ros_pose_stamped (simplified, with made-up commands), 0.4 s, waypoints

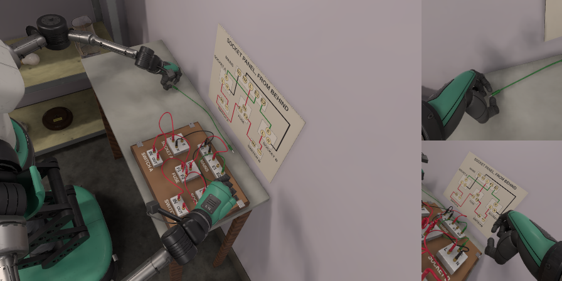R 568 -391 169, 52 25 -82, 74 34 58, 5, tips 17 32 106, 18 62 108, 6 44 75, -10 40 66, -21 39 59. L 679 161 14, 4 -7 -100, -91 -41 -1, 5, tips 18 -33 106, 18 -62 108, 6 -44 74, -10 -40 66, -21 -39 60. Base. Camera 312 -644 900, 35 46 -82, 87 -48 10
right_pose: {position: {x: 0.5677, y: -0.3913, z: 0.1686}, orientation: {x: 0.512, y: 0.804, z: 0.258, w: 0.160}}
right_gripper: {position: 0.0052}
right_thumb: {thumb_x: 0.0174, thumb_y: 0.0323, thumb_z: 0.1061}
right_index: {index_x: 0.0181, index_y: 0.0615, index_z: 0.1076}
right_middle: {middle_x: 0.0063, middle_y: 0.0435, middle_z: 0.0746}
right_ring: {ring_x: -0.0103, ring_y: 0.0403, ring_z: 0.0661}
right_little: {little_x: -0.0212, little_y: 0.0392, little_z: 0.0594}
left_pose: {position: {x: 0.6787, y: 0.1607, z: 0.0136}, orientation: {x: 0.837, y: -0.545, z: 0.037, w: 0.016}}
left_gripper: {position: 0.0052}
left_thumb: {thumb_x: 0.0179, thumb_y: -0.0325, thumb_z: 0.1061}
left_index: {index_x: 0.0182, index_y: -0.0617, index_z: 0.1075}
left_middle: {middle_x: 0.0063, middle_y: -0.0438, middle_z: 0.0744}
left_ring: {ring_x: -0.0097, ring_y: -0.0400, ring_z: 0.0663}
left_little: {little_x: -0.0215, little_y: -0.0391, little_z: 0.0600}
base: {forward: 0.0000, left: 0.0000, turn_left: 0.000}

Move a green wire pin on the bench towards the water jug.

right_pose: {position: {x: 0.5677, y: -0.3912, z: 0.1686}, orientation: {x: 0.511, y: 0.804, z: 0.258, w: 0.160}}
right_gripper: {position: 0.0048}
right_thumb: {thumb_x: 0.0174, thumb_y: 0.0322, thumb_z: 0.1060}
right_index: {index_x: 0.0180, index_y: 0.0616, index_z: 0.1076}
right_middle: {middle_x: 0.0062, middle_y: 0.0444, middle_z: 0.0742}
right_ring: {ring_x: -0.0104, ring_y: 0.0405, ring_z: 0.0665}
right_little: {little_x: -0.0217, little_y: 0.0392, little_z: 0.0590}
left_pose: {position: {x: 0.6914, y: 0.1646, z: -0.0083}, orientation: {x: 0.837, y: -0.545, z: 0.037, w: 0.016}}
left_gripper: {position: 0.0059}
left_thumb: {thumb_x: 0.0177, thumb_y: -0.0322, thumb_z: 0.1064}
left_index: {index_x: 0.0179, index_y: -0.0623, index_z: 0.1079}
left_middle: {middle_x: 0.0063, middle_y: -0.0439, middle_z: 0.0749}
left_ring: {ring_x: -0.0098, ring_y: -0.0401, ring_z: 0.0666}
left_little: {little_x: -0.0212, little_y: -0.0396, little_z: 0.0597}
base: {forward: 0.0000, left: 0.0002, turn_left: 0.000}
